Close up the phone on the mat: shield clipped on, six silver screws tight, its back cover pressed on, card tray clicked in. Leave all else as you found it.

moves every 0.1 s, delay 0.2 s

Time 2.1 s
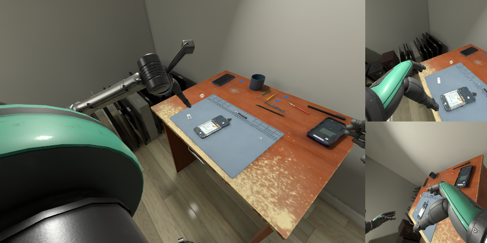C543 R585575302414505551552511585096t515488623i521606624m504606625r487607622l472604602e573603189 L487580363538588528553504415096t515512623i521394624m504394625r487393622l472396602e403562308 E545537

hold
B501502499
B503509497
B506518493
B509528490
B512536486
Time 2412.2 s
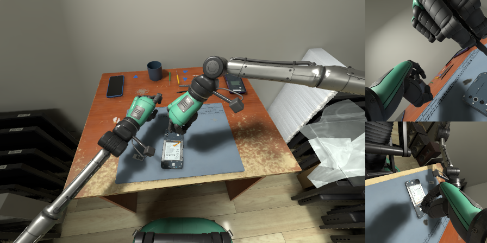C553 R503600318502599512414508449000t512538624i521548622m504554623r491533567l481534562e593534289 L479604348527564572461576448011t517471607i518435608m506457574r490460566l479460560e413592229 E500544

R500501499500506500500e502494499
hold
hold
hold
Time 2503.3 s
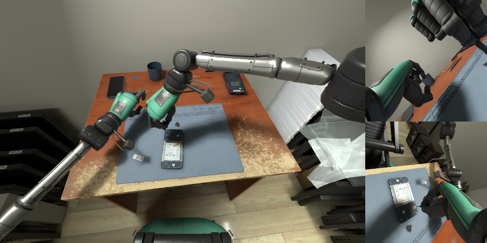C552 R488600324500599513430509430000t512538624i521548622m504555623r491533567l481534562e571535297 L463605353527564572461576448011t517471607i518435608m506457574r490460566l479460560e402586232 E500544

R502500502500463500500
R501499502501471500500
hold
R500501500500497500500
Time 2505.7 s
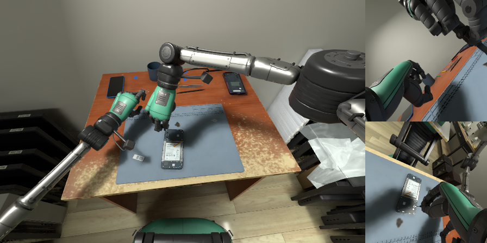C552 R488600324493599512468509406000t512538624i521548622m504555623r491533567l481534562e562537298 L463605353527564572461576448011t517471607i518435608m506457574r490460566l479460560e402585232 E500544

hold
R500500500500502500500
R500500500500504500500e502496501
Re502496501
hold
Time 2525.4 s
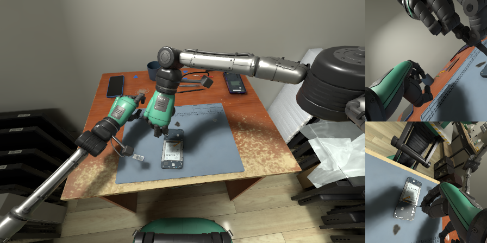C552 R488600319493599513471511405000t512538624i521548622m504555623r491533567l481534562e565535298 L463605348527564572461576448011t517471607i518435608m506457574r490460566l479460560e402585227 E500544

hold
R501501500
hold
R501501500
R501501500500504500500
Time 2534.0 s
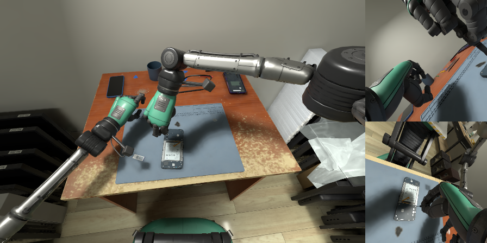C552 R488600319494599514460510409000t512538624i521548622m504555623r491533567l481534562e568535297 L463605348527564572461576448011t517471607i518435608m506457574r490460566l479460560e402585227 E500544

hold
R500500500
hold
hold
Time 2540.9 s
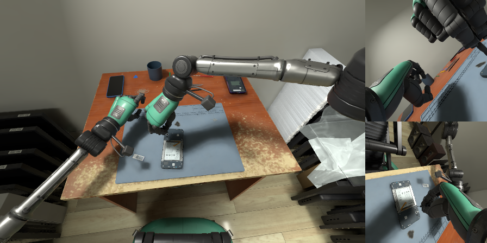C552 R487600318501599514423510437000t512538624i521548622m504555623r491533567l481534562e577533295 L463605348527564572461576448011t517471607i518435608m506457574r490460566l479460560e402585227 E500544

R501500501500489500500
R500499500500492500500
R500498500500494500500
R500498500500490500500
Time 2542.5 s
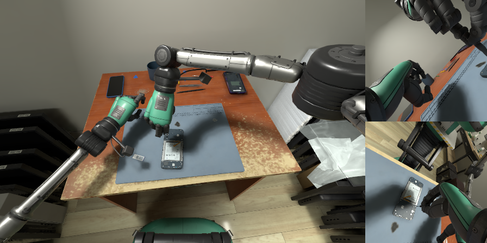C552 R488600319491599513478511403000t512538624i521548622m504555623r491533567l481534562e563535298 L463605348527564572461576448011t517471607i518435608m506457574r490460566l479460560e402585227 E500544

hold
R500500500500502500500
R500500499500503500500
R500500499500503500500
hold
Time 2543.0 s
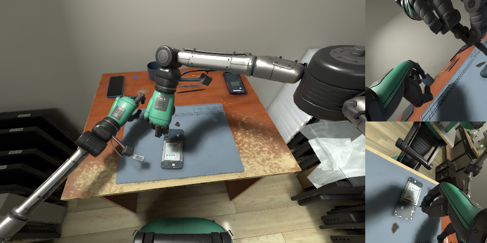C552 R488600319492599513476511403000t512538624i521548622m504555623r491533567l481534562e564535298 L463605348527564572461576448011t517471607i518435608m506457574r490460566l479460560e402585227 E500544

hold
R500500500500502500500
R500500500500503500500
R501500500500503500500
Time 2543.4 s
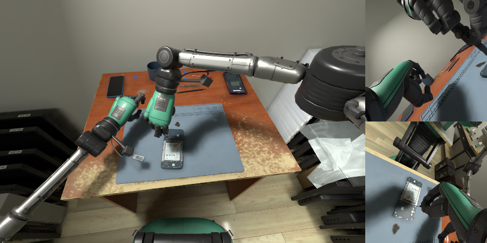C552 R488600319492599513474511404000t512538624i521548622m504555623r491533567l481534562e564535298 L463605348527564572461576448011t517471607i518435608m506457574r490460566l479460560e402585227 E500544

hold
hold
hold
R499500499500502500500
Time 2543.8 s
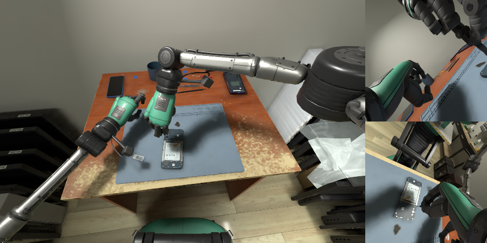C552 R488600319493599513471511405000t512538624i521548622m504555623r491533567l481534562e565535297 L463605348527564572461576448011t517471607i518435608m506457574r490460566l479460560e402585227 E500544

R499499499500503500500
R500499500500503500500
hold
R500500500
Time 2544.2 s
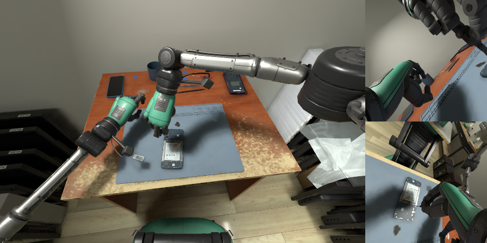C552 R488600319493599514468511406000t512538624i521548622m504555623r491533567l481534562e566535297 L463605348527564572461576448011t517471607i518435608m506457574r490460566l479460560e402585227 E500544

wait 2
R500500499500502500500
R500500499500503500500
R500500500500503500500
R500499500
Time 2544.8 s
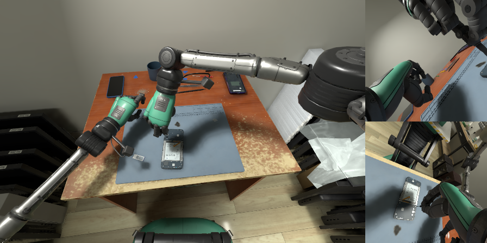C552 R488600319493599514466511406000t512538624i521548622m504555623r491533567l481534562e566536297 L463605348527564572461576448011t517471607i518435608m506457574r490460566l479460560e402585227 E500544

hold
hold
hold
R500500500500502500500
R500500500500504500500
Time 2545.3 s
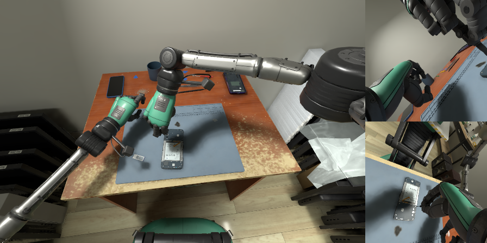C552 R488600319494599514465511407000t512538624i521548622m504555623r491533567l481534562e567536297 L463605348527564572461576448011t517471607i518435608m506457574r490460566l479460560e402585227 E500544

hold
hold
hold
R500500499500502500500
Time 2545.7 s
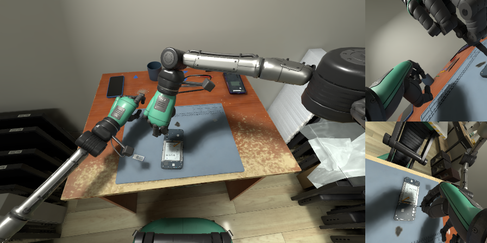C552 R488600319494599514461511408000t512538624i521548622m504555623r491533567l481534562e567536297 L463605348527564572461576448011t517471607i518435608m506457574r490460566l479460560e402585227 E500544

R500500499500503500500
R500500499500503500500
hold
hold
hold
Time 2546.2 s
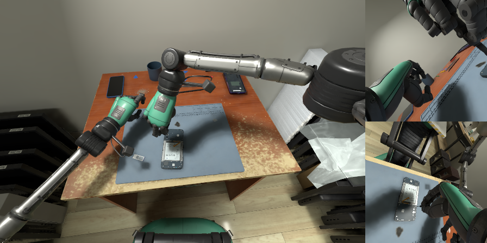C552 R488600319494599514458511410000t512538624i521548622m504555623r491533567l481534562e568536297 L463605348527564572461576448011t517471607i518435608m506457574r490460566l479460560e402585227 E500544

R501500500
hold
R500500500
hold
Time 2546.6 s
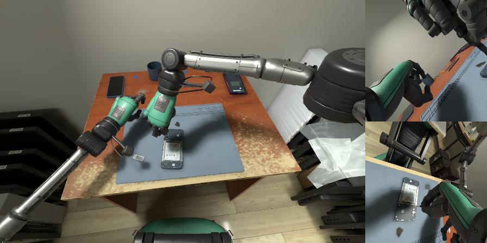C552 R488600319494599514458511410000t512538624i521548622m504555623r491533567l481534562e568536297 L463605348527564572461576448011t517471607i518435608m506457574r490460566l479460560e402585227 E500544

hold
hold
hold
hold
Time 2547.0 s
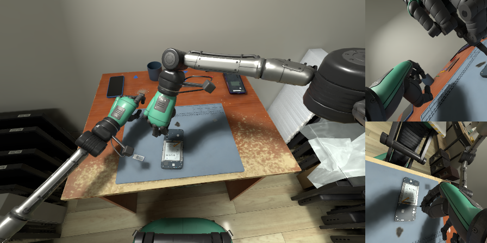C552 R488600319494599514458511410000t512538624i521548622m504555623r491533567l481534562e568536297 L463605348527564572461576448011t517471607i518435608m506457574r490460566l479460560e402585227 E500544

R500499500
hold
R500499500500501500500
R500499500500502500500
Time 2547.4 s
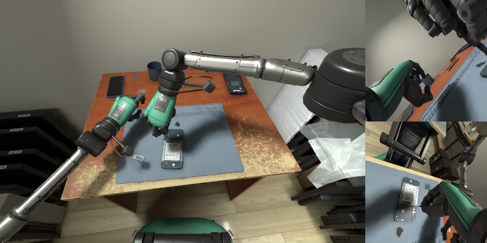C552 R488600319494599514458511410000t512538624i521548622m504555623r491533567l481534562e568536297 L463605348527564572461576448011t517471607i518435608m506457574r490460566l479460560e402585227 E500544

R500500499500503500500
R500500499500504500500
hold
R500499500500502500500
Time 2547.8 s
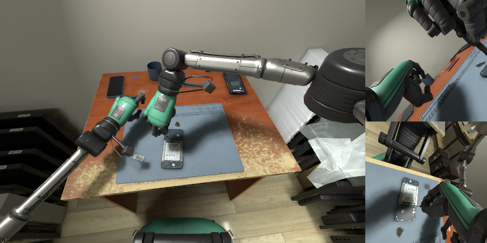C552 R488600319495599514456511411000t512538624i521548622m504555623r491533567l481534562e569536297 L463605348527564572461576448011t517471607i518435608m506457574r490460566l479460560e402585227 E500544

hold
hold
R501500500
R501500500500501500500e500496501
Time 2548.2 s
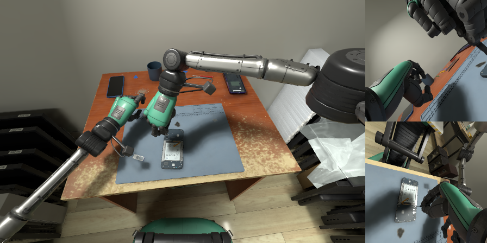C552 R488600319495599514453511412000t512538624i521548622m504555623r491533567l481534562e569536297 L463605348527564572461576448011t517471607i518435608m506457574r490460566l479460560e402585227 E500544

R500500500500503500500
R499499500500503500500
hold
hold
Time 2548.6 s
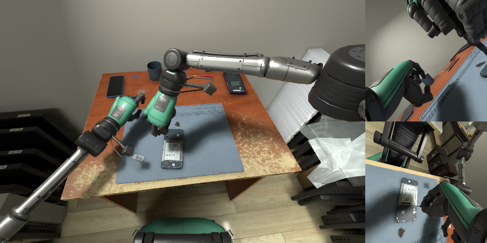C552 R488600319496599514451511414000t512538624i521548622m504555623r491533567l481534562e570535297 L463605348527564572461576448011t517471607i518435608m506457574r490460566l479460560e402585227 E500544

hold
R500501500
hold
R500501499
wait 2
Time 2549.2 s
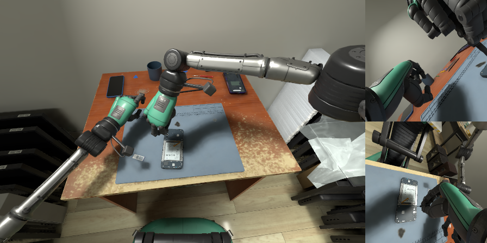C552 R488600319496599514451510414000t512538624i521548622m504555623r491533567l481534562e570535297 L463605348527564572461576448011t517471607i518435608m506457574r490460566l479460560e402585227 E500544

hold
hold
hold
hold
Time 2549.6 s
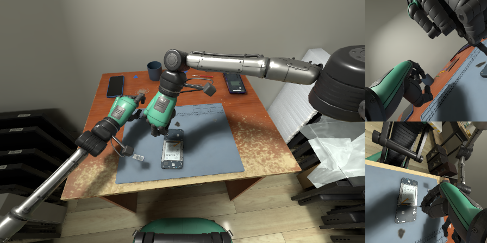C552 R488600319496599514451511414000t512538624i521548622m504555623r491533567l481534562e570535297 L463605348527564572461576448011t517471607i518435608m506457574r490460566l479460560e402585227 E500544

R500499500
R500499500500501500500
R500499500500502500500
R500499500500504500500
R500499500500504500500
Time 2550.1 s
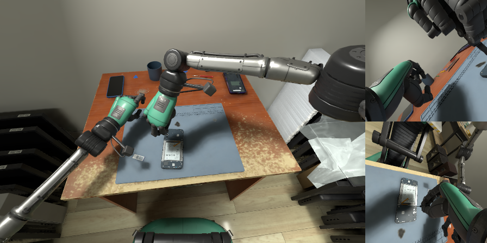C552 R488600319496599514449511414000t512538624i521548622m504555623r491533567l481534562e570535297 L463605348527564572461576448011t517471607i518435608m506457574r490460566l479460560e402585227 E500544

R500500500500503500500
R500500500
hold
hold
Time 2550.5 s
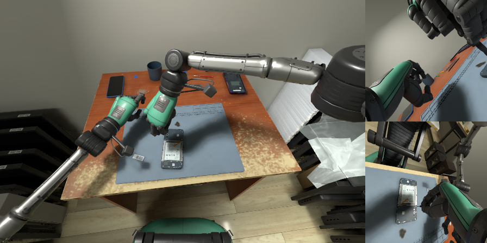C552 R488600319497599515446511416000t512538624i521548622m504555623r491533567l481534562e571535297 L463605348527564572461576448011t517471607i518435608m506457574r490460566l479460560e402585227 E500544

hold
R500500499500502500500
R500500499500504500500
hold
hold
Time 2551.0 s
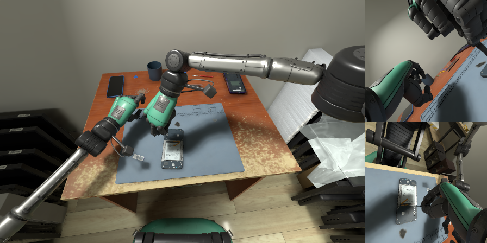C552 R488600319497599515444511418000t512538624i521548622m504555623r491533567l481534562e572535296 L463605348527564572461576448011t517471607i518435608m506457574r490460566l479460560e402585227 E500544

hold
R500499500500502500500
R500499500500504500500
hold
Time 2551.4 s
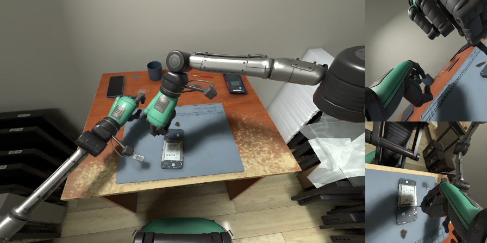C552 R488600318497599515443510419000t512538624i521548622m504555623r491533567l481534562e572535296 L463605348527564572461576448011t517471607i518435608m506457574r490460566l479460560e402585227 E500544

hold
hold
R500500499500502500500
R500500499500504500500
hold
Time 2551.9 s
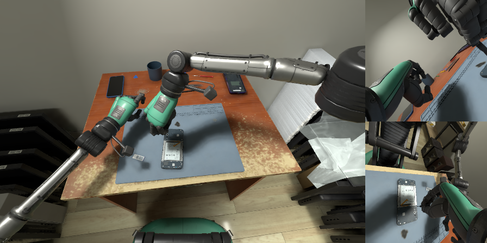C552 R488600319498599515440511421000t512538624i521548622m504555623r491533567l481534562e573535296 L463605348527564572461576448011t517471607i518435608m506457574r490460566l479460560e402585227 E500544

hold
hold
R500500500500502500500
R500500500500503500500
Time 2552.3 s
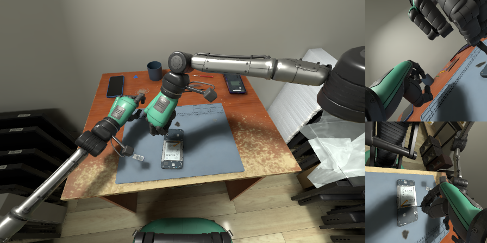C552 R488600318498599515438510423000t512538624i521548622m504555623r491533567l481534562e573535296 L463605348527564572461576448011t517471607i518435608m506457574r490460566l479460560e402585227 E500544

R500499500500503500500
hold
hold
hold
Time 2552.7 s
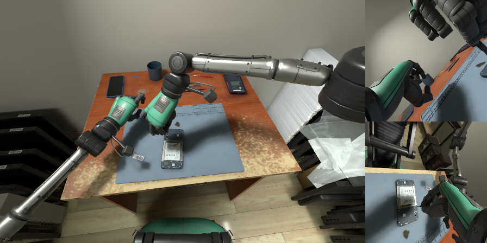C552 R488600318499599515435511425000t512538624i521548622m504555623r491533567l481534562e574534296 L463605348527564572461576448011t517471607i518435608m506457574r490460566l479460560e402585227 E500544

R499500500500502500500
R499500499500503500500
R500500499500503500500
hold
hold
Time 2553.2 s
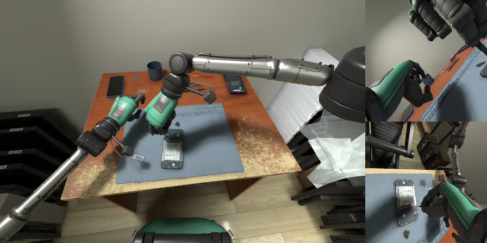C552 R487600318499599515433510427000t512538624i521548622m504555623r491533567l481534562e575534296 L463605348527564572461576448011t517471607i518435608m506457574r490460566l479460560e402585227 E500544

hold
R500500500
R500501500
hold
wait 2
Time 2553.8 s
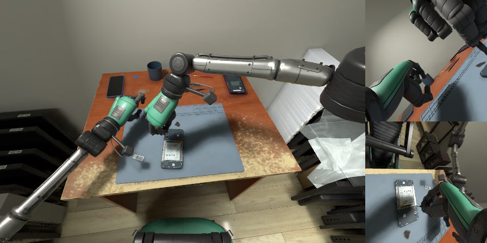C552 R487600318499599515432510427000t512538624i521548622m504555623r491533567l481534562e575534296 L463605348527564572461576448011t517471607i518435608m506457574r490460566l479460560e402585227 E500544

hold
R500501500
R501501500
hold
R501501500499503500500
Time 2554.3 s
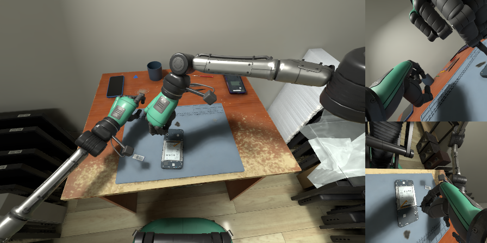C552 R487600318499599515432510427000t512538624i521548622m504555623r491533567l481534562e575535296 L463605348527564572461576448011t517471607i518435608m506457574r490460566l479460560e402585227 E500544

R500501500499507500500
R499501500500511500500e505495499
R499501500500513500500
R499501500500514500500
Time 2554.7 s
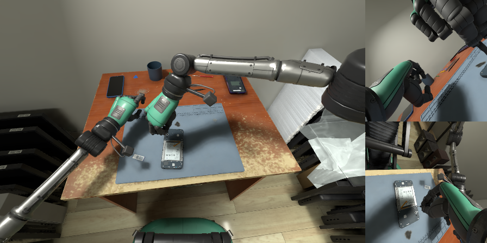C552 R487600318500599514427510433000t512538624i521548622m504555623r491533567l481534562e576534296 L463605348527564572461576448011t517471607i518435608m506457574r490460566l479460560e402585227 E500544

R499501500500514500500
R499500500500512500500
R499500500500510500500
hold
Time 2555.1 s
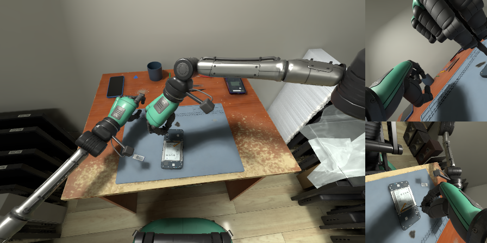C552 R487601318503599514416510447000t512538624i521548622m504555623r491533567l481534562e579533295 L463605349527564572461576448011t517471607i518435608m506457574r490460566l479460560e402586227 E500544

hold
hold
R500501500499504500500
R500501500499507500500
